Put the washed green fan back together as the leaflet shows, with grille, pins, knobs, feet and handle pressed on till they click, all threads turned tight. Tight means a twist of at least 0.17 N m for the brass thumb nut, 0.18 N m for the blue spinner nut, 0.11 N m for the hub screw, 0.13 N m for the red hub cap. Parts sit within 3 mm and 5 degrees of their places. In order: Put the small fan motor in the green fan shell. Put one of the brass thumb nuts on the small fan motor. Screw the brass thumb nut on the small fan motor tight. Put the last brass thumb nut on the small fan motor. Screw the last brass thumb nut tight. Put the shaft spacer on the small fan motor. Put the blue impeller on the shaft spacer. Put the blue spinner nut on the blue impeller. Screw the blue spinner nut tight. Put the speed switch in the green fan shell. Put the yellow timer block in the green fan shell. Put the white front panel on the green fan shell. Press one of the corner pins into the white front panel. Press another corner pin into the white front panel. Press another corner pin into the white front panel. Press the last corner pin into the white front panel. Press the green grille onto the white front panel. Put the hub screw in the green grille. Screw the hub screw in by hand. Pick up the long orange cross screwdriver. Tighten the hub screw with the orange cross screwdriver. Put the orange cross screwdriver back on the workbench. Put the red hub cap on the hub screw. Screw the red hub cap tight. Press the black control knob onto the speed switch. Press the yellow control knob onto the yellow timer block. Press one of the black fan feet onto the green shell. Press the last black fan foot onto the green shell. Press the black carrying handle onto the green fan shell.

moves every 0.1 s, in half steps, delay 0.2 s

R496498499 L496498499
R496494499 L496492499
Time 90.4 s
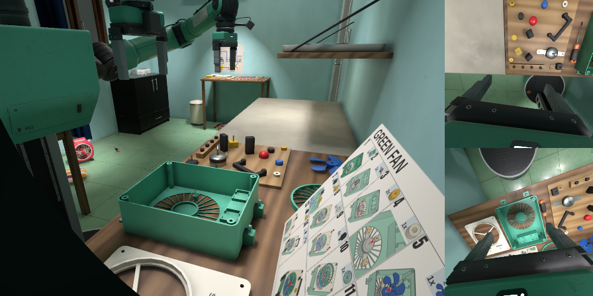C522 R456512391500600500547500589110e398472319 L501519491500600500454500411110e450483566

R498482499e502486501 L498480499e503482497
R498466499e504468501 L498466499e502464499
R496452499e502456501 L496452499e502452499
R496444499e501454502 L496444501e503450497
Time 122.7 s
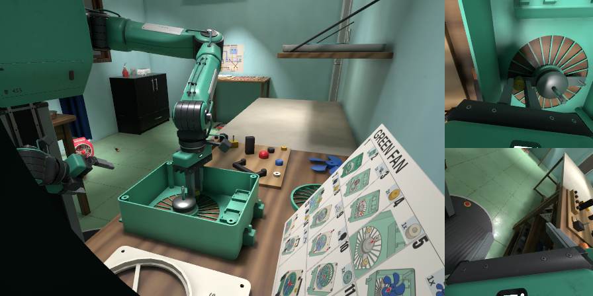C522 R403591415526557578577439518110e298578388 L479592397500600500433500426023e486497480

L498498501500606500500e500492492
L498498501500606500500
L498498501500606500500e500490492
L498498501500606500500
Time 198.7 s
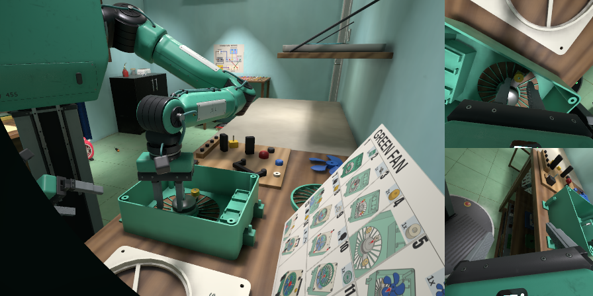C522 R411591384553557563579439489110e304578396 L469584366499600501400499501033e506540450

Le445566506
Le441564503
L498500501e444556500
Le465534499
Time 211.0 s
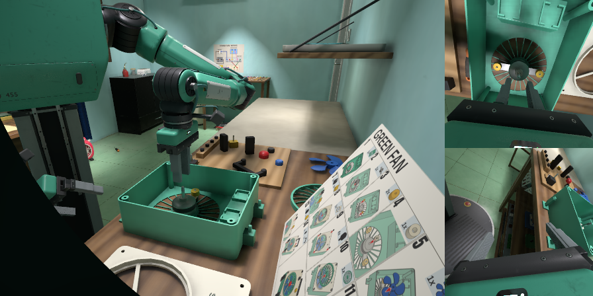C522 R411591384553557563579439489110e304578396 L474572381499600501467501406031e511534464

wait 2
R498504499
R498510501e502512499 L498496501e503508497
R498516501e502522499 Le503514495
R498520499e502528499 Le506516493
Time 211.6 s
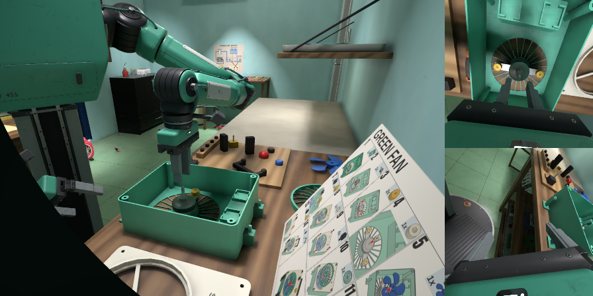C522 R411592384553557563579439489110e303579396 L474572381499600501467501406031e511534464

R498524499e502528499 L498496499e506518491
R498532501e502534499 Le507522489
R499536502e502538499 Le507526489
R498538499e502540499 Le507526487
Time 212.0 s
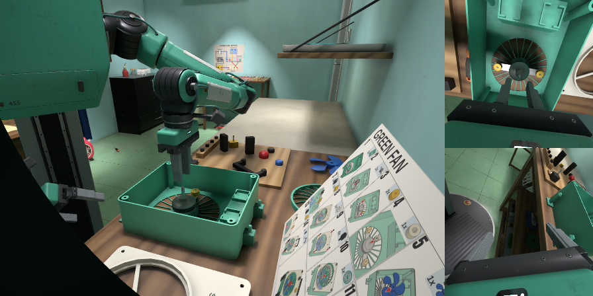C522 R411598384553557563579439489110e303585396 L474572381499600501467501406031e512538462

R498540499e502542499 Le507528487
R498540501e501542498 Le508528486
R498542501e501542498 Le508528486
R498540499e502542499 Le506528485
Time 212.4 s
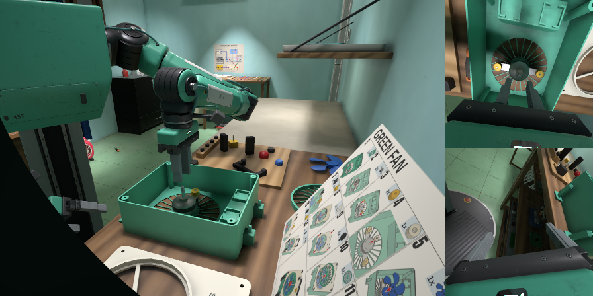C522 R411607384553557563579439489110e303594396 L474572381499600501467500406031e514544460

R498540499e502542499 Le506526485
R500536500e502542499 Le506526485
R499534502e502538499 L498500501e506524487
R498528501e502532499 Le505520489
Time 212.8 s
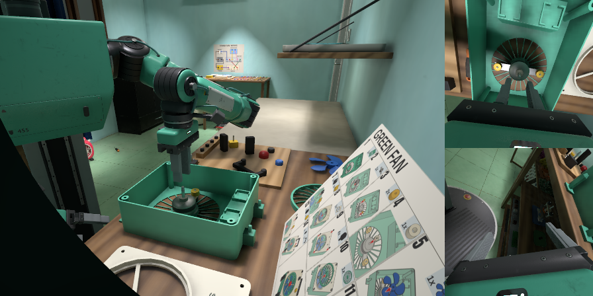C522 R411615384553557563579439489110e304603396 L474572381499600501467500406031e515550457

R498524501e500526500 Le505516491
R498518499e502520499 Le502512492
R498514499e502514499
Re502508499
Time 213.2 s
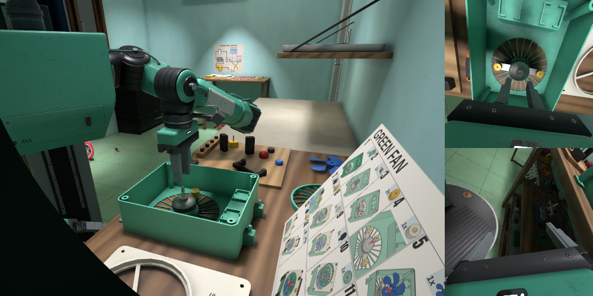C522 R411621384553557563579439489110e304609396 L474572381499600501467500406031e516553455

hold
hold
hold
L507486506e510476509
L521474514500500500515e520452526
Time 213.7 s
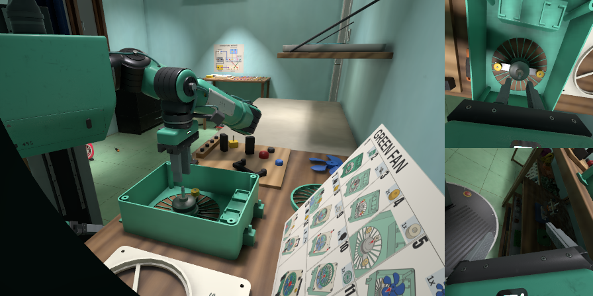C522 R411622384553557563579439489110e304610396 L474572381499600501467501406031e516554454

L550480530500498500500e528426567
L576494543500496500500e525412600
R499500502 L592504551500496500500e515418616
L593508554498496499500e498444607
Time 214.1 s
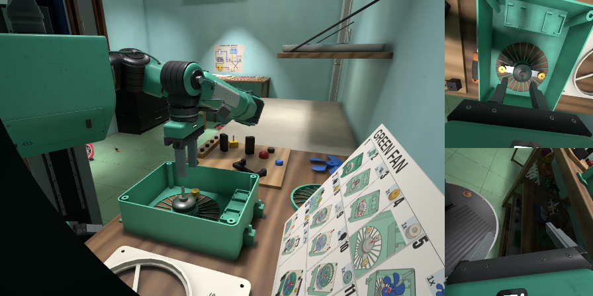C522 R411622384553557563578439489110e304609396 L482569385499600501468501405046e521539467

L593512554498494499500e487468594
L594512552500494500500e484478583
L594512552500496500500
L594510552501496498500
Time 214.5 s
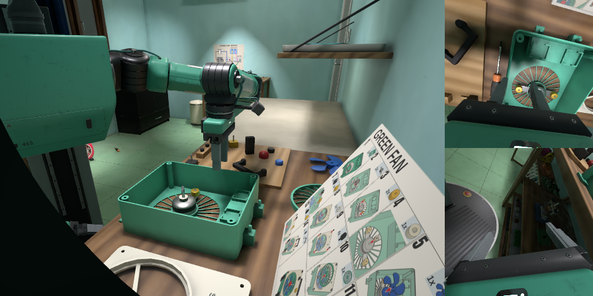C522 R411622384553557563579439489110e304610396 L502571397499600500471500404046e520530488

L594510552501494498500
L592510551501494498500
L594512552499494498500
L593512554
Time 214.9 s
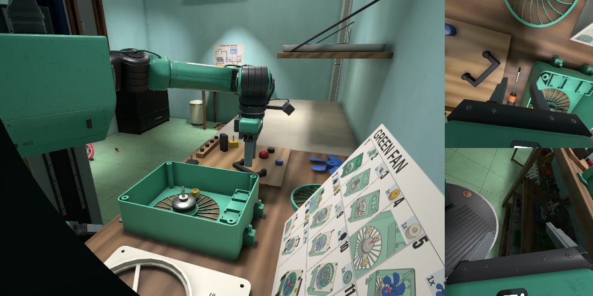C522 R411622384553557563579439489110e304610396 L523574408499600501475500403046e516527501

L593510554500496500500
L594510552500494500500
L592512551501494498500
L594510552501494498500
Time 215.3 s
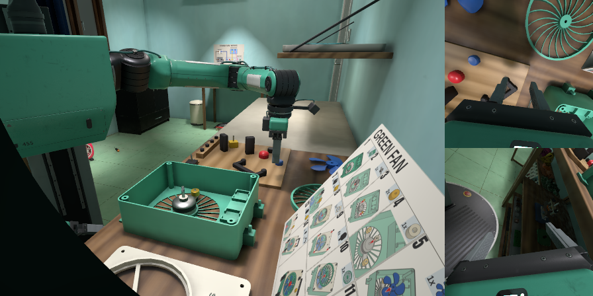C522 R411622384553557563579439489110e304610396 L546577421498600500479500402046e513524507

L594510552
L594510552501496498500
L594512552501494498500
L592512551501494498500
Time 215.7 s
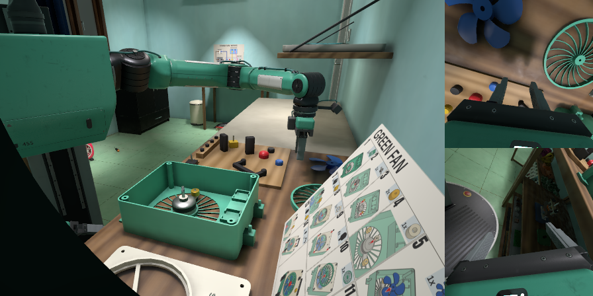C522 R411622384553557563579439489110e304610396 L564579431499600500482500402046e513525507

L592514551501496498500
L589516548501496498500
L565524536501496498500
L540528521
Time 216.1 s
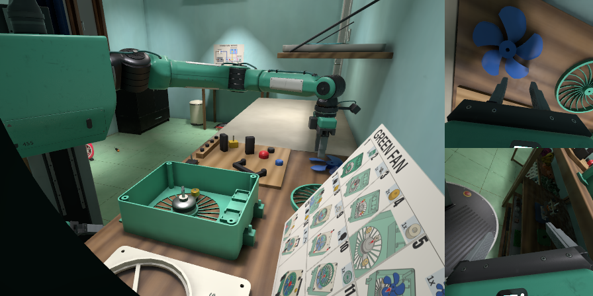C522 R411622384553557563579439489110e304610396 L584583443499600500485500401046e515527502

L518520509
L505506503
L498500499
hold
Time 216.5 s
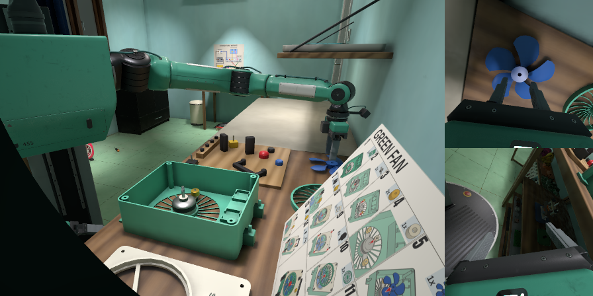C522 R411622384553557563579439489110e304610396 L593588447499600500487500401046e516529499

hold
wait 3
L496494499
hold
hold
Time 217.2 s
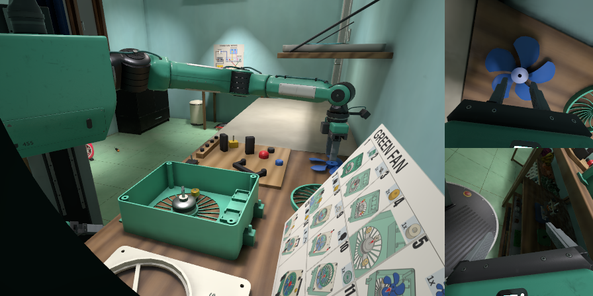C522 R411622384553557563579439489110e304610396 L593588447500600500487500401046e516529499

hold
L500510500499500498500
L502524501499502498500e501500498
L500530500
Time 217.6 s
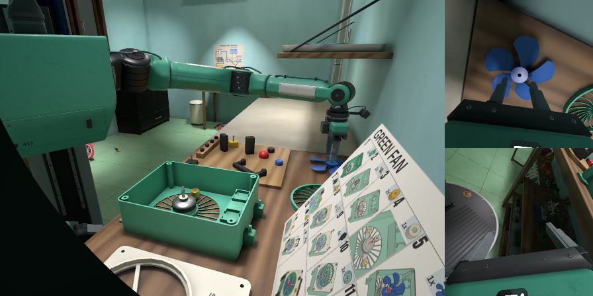C522 R411622384553557563579439489110e304610396 L592588447500600500487500401046e516530499

L498524499
L498514501
hold
hold
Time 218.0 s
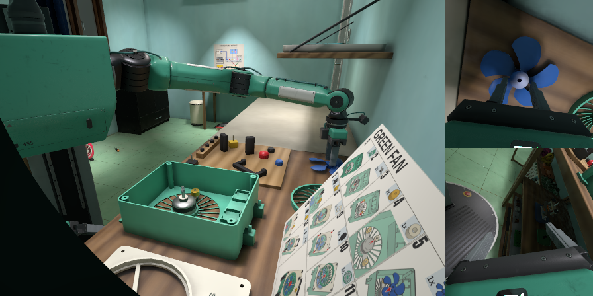C522 R411622384553557563579439489110e304610396 L593594447500600500486500401046e516530499

L498496499500500500460
L498498499500500500460
L498498499500500500460
hold
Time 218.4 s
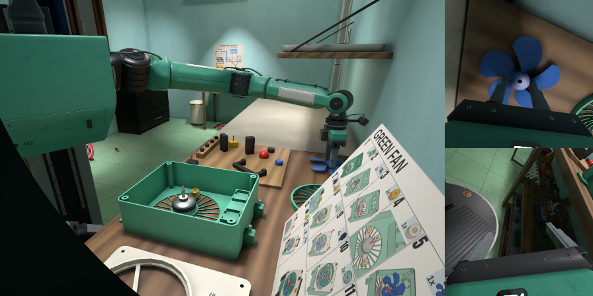C522 R411622384553557563579439489110e304610396 L593594447500600500486500401039e516530499

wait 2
L487484494
L472468488
L447460473501502498500
L422460460500504500500
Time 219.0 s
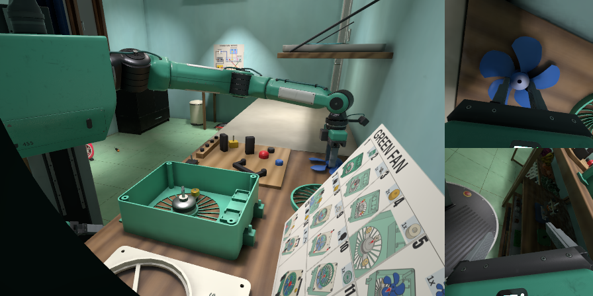C522 R411622384553557563579439489110e304610396 L592593446500600500486500401039e515529500

L409462453500506500500
L405462452
L404464450499504502500
L404466450499506502500
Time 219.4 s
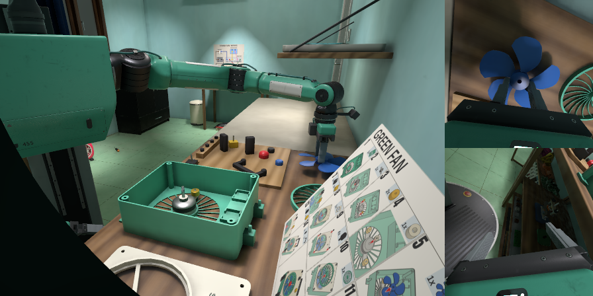C522 R411622384553557563579439489110e304610396 L573584436502600500483500401039e513526507

L404466450
L405464452499504502500
L404464450499504502500
L404464450499506502500
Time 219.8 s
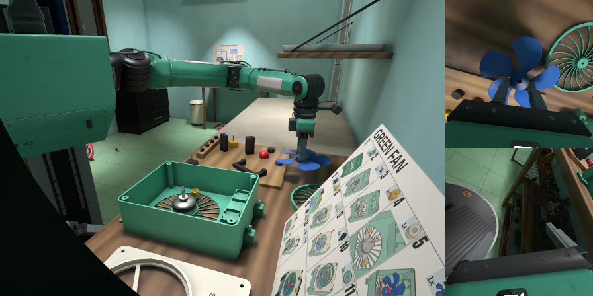C522 R411622384553557563579439489110e304610396 L553577425501600500479500402039e512524509

L404464450e509502482
L406464450499504502500e514500473
L404466450499506502500
L404466450500506500500
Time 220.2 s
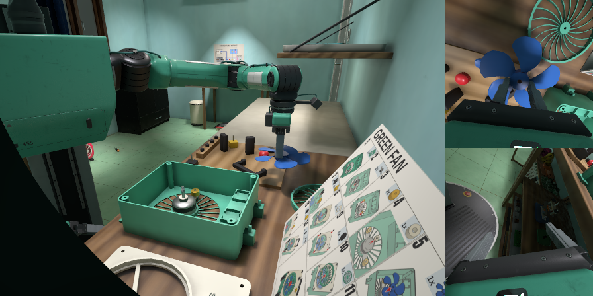C522 R411622384553557563579439489110e304609396 L536571416501600500477500403039e514525505

L406464450500504500500
L406466450499504502500
L404466450499506502500
L404466450
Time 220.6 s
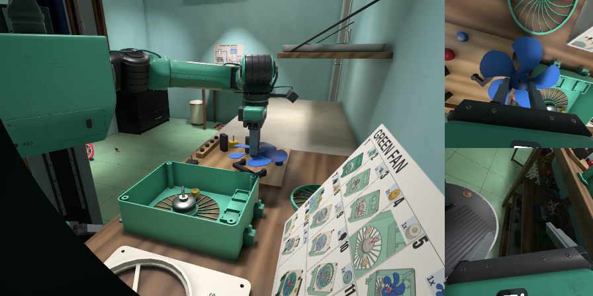C522 R411622384553557563579439489110e304609396 L514564404500600499473500404039e518528495

L406464450500504500500e522496419
L405466452500506500500e520468416
L403466451500506500500e519456414
L405470452499504502500e513452412
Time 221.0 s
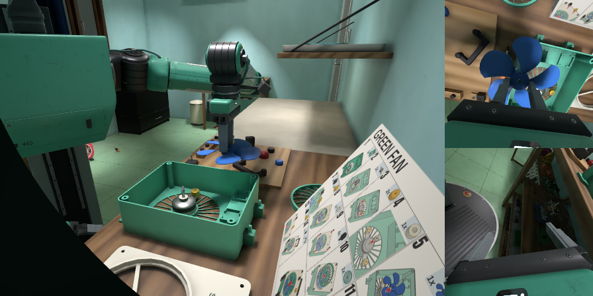C522 R411622384553557563579439489110e304610396 L494557393501600500469500405039e523526477

L409490453499504502500e506474408
L418516458499504502500e501502418
L446558471e498530452
L474586487500502500500
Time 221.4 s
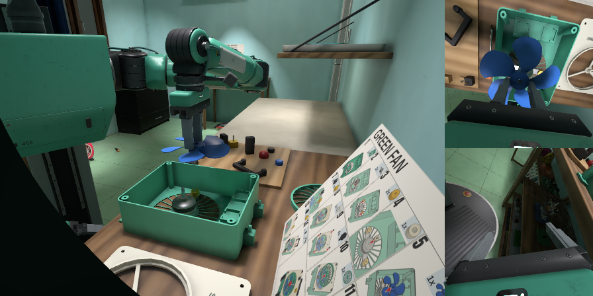C522 R411622384553557563579439489110e304609396 L477554384500600500467500406039e524521458

L492584498
L498564501
L499534502498500499500
L498512501
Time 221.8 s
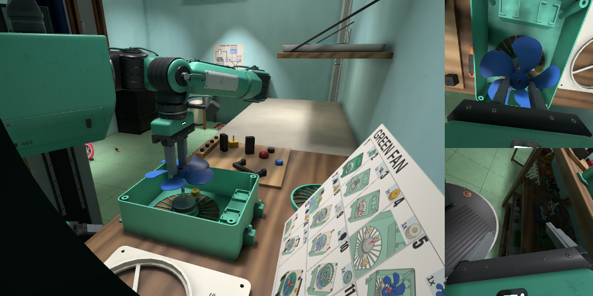C522 R411622384553557563579439489110e304609396 L472570381500600500465500406039e523529457

L498502499
hold
hold
hold
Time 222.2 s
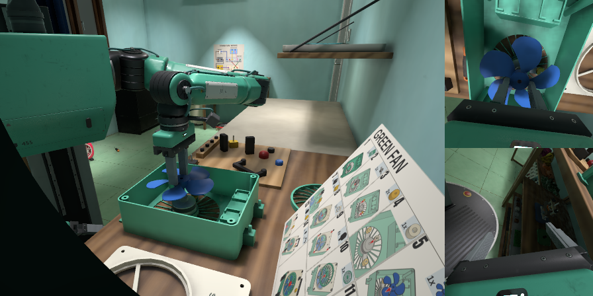C522 R411622384553557563579439489110e304609396 L472574381500600499465500406039e523530458

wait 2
L499500502
L499504502
L500508500
L500508500
L498508501
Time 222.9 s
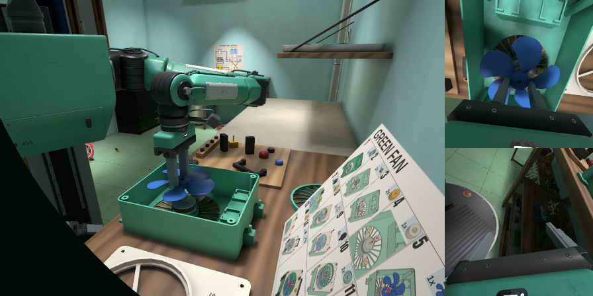C522 R411622384553557563579439489110e304609396 L472574382500600499465500406039e523531458

L498510501
L498510499500498500500
L498510499
L498510501
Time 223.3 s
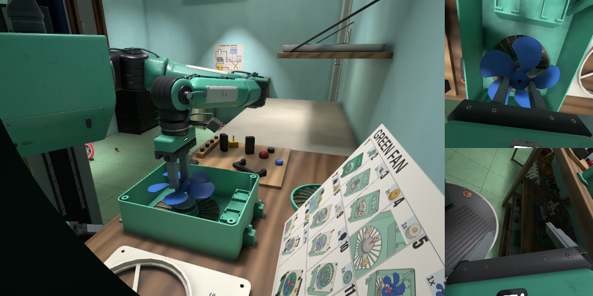C522 R411622384553557563579439489110e304609396 L472577382500600499465499406039e523532458

L498508501
L498508501
L498510499
L498510499
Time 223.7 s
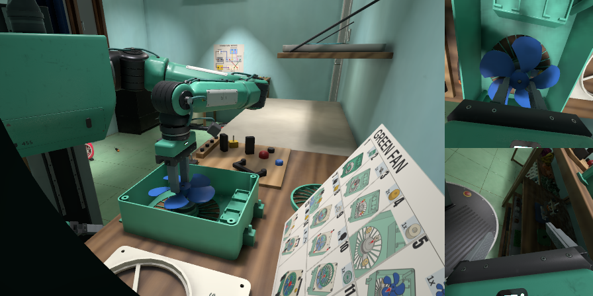C522 R411622384553557563579439489110e304609396 L472579382500600499466500406039e523533459

L498508501
L498508501
L498508501
L498506499
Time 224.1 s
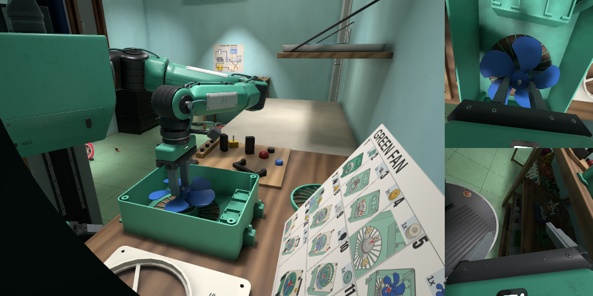C522 R411622384553557563579439489110e304609396 L472582382500600500466500406039e522534459

hold
hold
L498498499
hold
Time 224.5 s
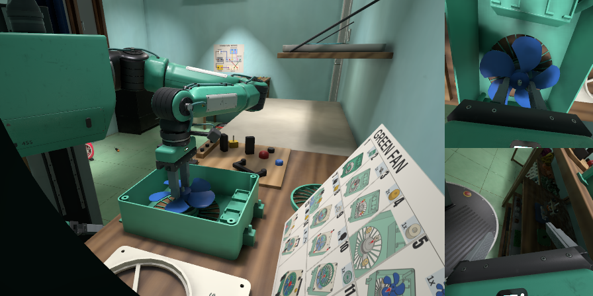C522 R411622384553557563579439489110e304609396 L472582382500600500466500406039e522534459

hold
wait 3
L498498501500500500510
L498498501500500500507
hold
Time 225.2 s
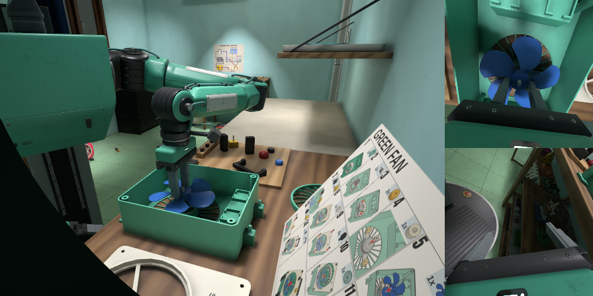C522 R411622384553557563579439489110e304609396 L472582382500600499466500406040e522534459

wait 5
L500500500
hold
hold
hold
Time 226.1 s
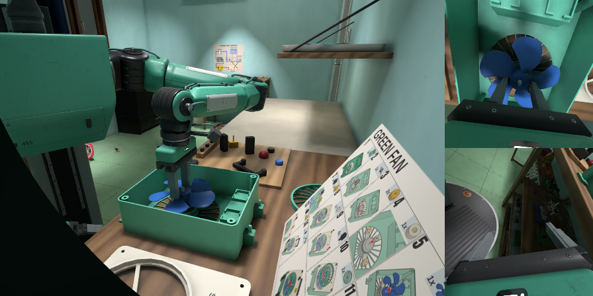C522 R411622384553557563579439489110e304609396 L473582382500600499466500406046e522534459

R498496499 L498496501
R498488499e501490498 L498488501e500490500
R498478501e500478500 L498476501e500478500
R498466501e502466501 L498466499e500466500
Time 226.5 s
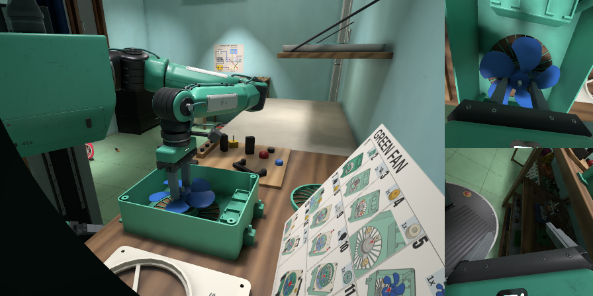C522 R411621384553557563579439489110e304608396 L472582382500600500466500406046e522534459

R498458501e502462499 L498458499e500460500
R500448500e503460495 L498448499e501456498
R500448500e503460497 L498448501e501456498
R498454499e502458499 L498454501e500458500
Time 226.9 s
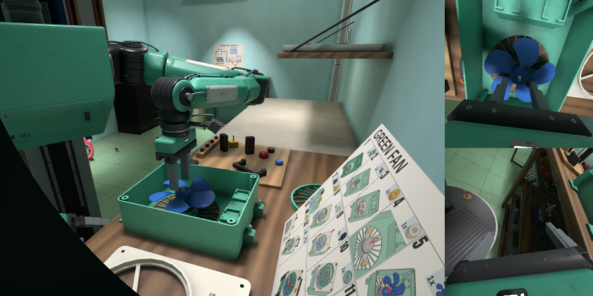C522 R411614384553557563579439489110e304601396 L473574382500600499466499406046e523525459

R498460499e500458500 L498458501e500460500
R498458501e501458498 L498458501e500460500
R498456501e501458498 L498456499e501458498
R498456501e502458499 L498454499e501458498
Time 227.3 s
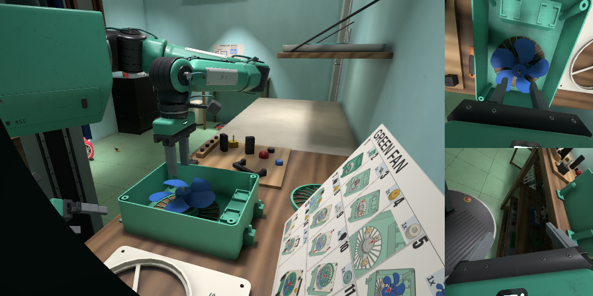C522 R411604384553557563579439489110e304592396 L473564382500600499466499406046e523516459

R498458499e502458499 L498456499e500458500
R498458499e502458499 L498458501e500458500
R498456499e502458499 L498458501e500458500
R498456501e502458499 L498456501e500458500
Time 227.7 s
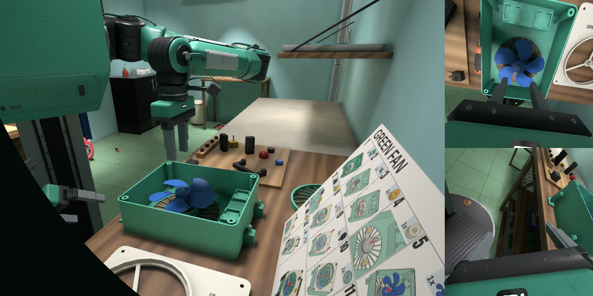C522 R411595384553557563579439489110e304582396 L473555382500600499466499406046e523507459

R499458502e502458499 L498456501e500458500
R498458501e502458499 L498456499e501458498
R498456499e502458499 L498456499e501460498
R498456499e502458499 L496456499e500458500
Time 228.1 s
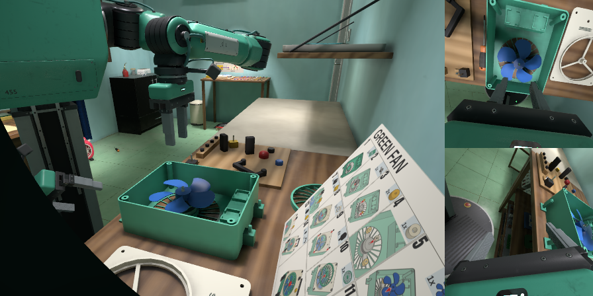C522 R411584384553557563579439489110e304573396 L473545382500600499466500406046e523498459

R498458499e501458498 L496458501e500458500
R498460501e500458500 L498460501e500460500
R498468501e499458502 L498466501e499464502
R498478501e501468502 L498476501e499472502
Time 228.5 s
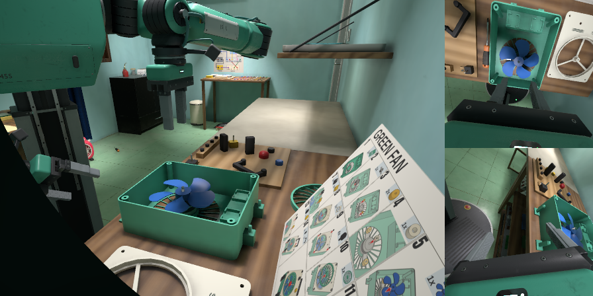C522 R411577384553557563579439489110e304564396 L472537382500600499466499406046e523489459

R498490499e502484501
Re502498499 L498496499
hold
hold
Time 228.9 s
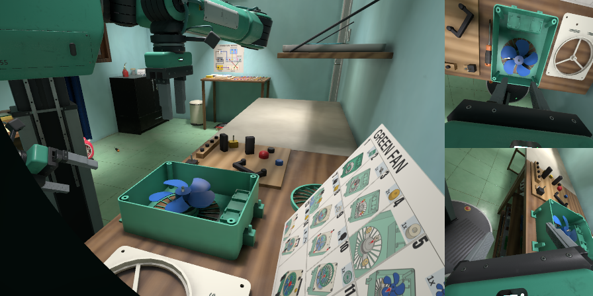C522 R411573384553557563579439489110e304560397 L472534382500600500466500406046e522485459

hold
hold
B500494508
B499484523
B499472540
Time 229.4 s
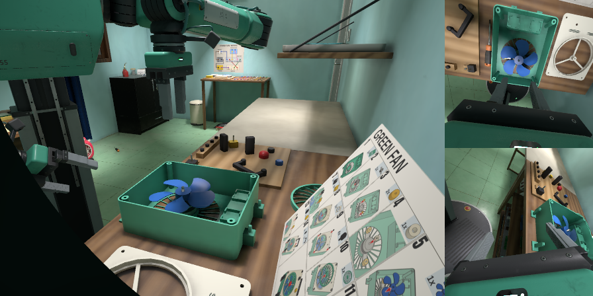C522 R411573384553557563579439489110e303560396 L472533382500600499466499406046e522485460

B498462553
B499456562
B499453567
B499454566
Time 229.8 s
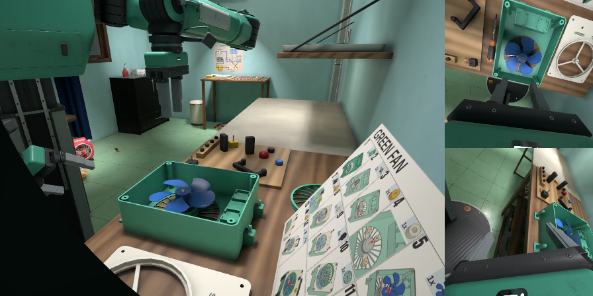C522 R406573381542557571579439501110e298560377 L467533388500600500481500402046e505485472

B499460558
B499468546
B499479531
B499490514
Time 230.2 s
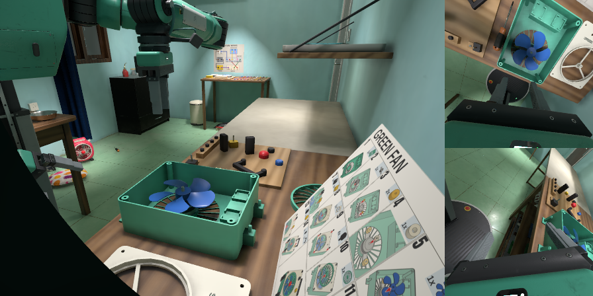C522 R402573378531556577578439514110e296560355 L461533394500600500497500400046e483485485

hold
hold
hold
hold
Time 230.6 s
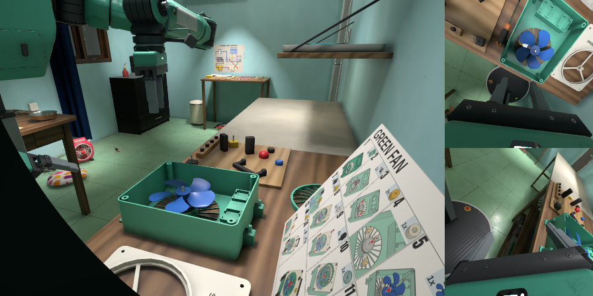C522 R401573377528557578577439517110e296560352 L460533396500600500501500400046e480485486

hold
L513506507500500500497
L530516520500500500497
L551530534
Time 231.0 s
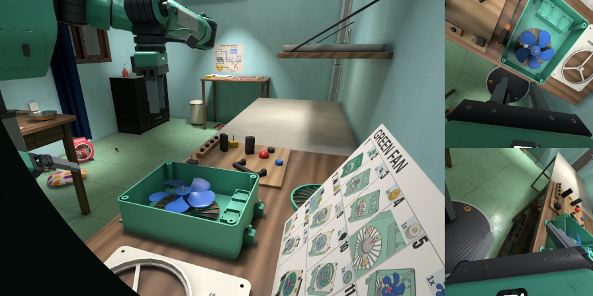C522 R401573377528557578577439517110e296560352 L460534396500600499500499400046e479485487

L567538543
L576544549
L580544550
L580544550
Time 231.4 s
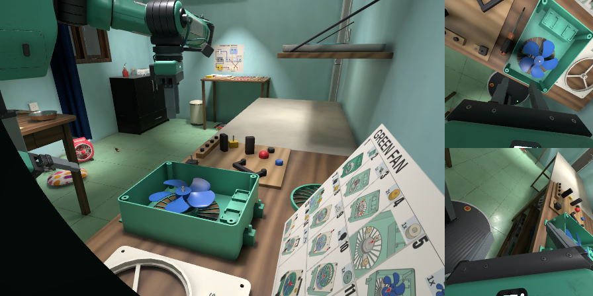C522 R401573377528557578577439517110e296560352 L472541404500600499500499400043e475486498

L580542550
L580544550e484496529
L580544550e489496520
L580544550e493498513
